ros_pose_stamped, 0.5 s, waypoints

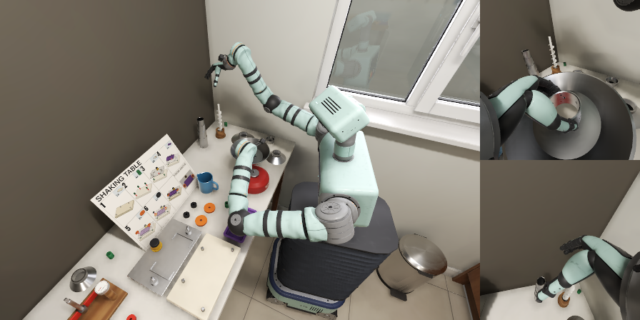R 672 -337 433, 42 35 -84, 68 -73 3, 81, tips 13 -10 103, 18 89 104, 3 90 105. L 434 -172 168, -34 -48 -81, -80 60 -1, 55, tips 12 -5 105, 18 -72 105, 3 -73 105. Base. Camera 284 652 898, 17 -71 -69, -97 -24 0
right_pose: {position: {x: 0.6720, y: -0.3369, z: 0.4329}, orientation: {x: -0.890, y: -0.354, z: -0.272, w: 0.091}}
right_gripper: {position: 0.0806}
right_thumb: {thumb_x: 0.0126, thumb_y: -0.0104, thumb_z: 0.1033}
right_index: {index_x: 0.0178, index_y: 0.0890, index_z: 0.1043}
right_middle: {middle_x: 0.0034, middle_y: 0.0896, middle_z: 0.1053}
left_pose: {position: {x: 0.4344, y: -0.1723, z: 0.1680}, orientation: {x: 0.426, y: -0.850, z: 0.145, w: 0.273}}
left_gripper: {position: 0.0550}
left_thumb: {thumb_x: 0.0117, thumb_y: -0.0049, thumb_z: 0.1047}
left_index: {index_x: 0.0175, index_y: -0.0719, index_z: 0.1053}
left_middle: {middle_x: 0.0033, middle_y: -0.0729, middle_z: 0.1052}
base: {forward: 0.0000, left: 0.0000, turn_left: 0.000}

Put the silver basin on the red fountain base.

right_pose: {position: {x: 0.6719, y: -0.3365, z: 0.4331}, orientation: {x: -0.891, y: -0.354, z: -0.272, w: 0.090}}
right_thumb: {thumb_x: 0.0126, thumb_y: -0.0103, thumb_z: 0.1033}
left_pose: {position: {x: 0.4023, y: -0.1219, z: 0.1433}, orientation: {x: 0.324, y: -0.895, z: 0.107, w: 0.289}}
left_gripper: {position: 0.0399}
left_thumb: {thumb_x: 0.0139, thumb_y: -0.0359, thumb_z: 0.0998}
left_index: {index_x: 0.0169, index_y: -0.0514, index_z: 0.1024}
left_middle: {middle_x: 0.0034, middle_y: -0.0602, middle_z: 0.1032}
base: {forward: 0.0001, left: 0.0000, turn_left: 0.000}
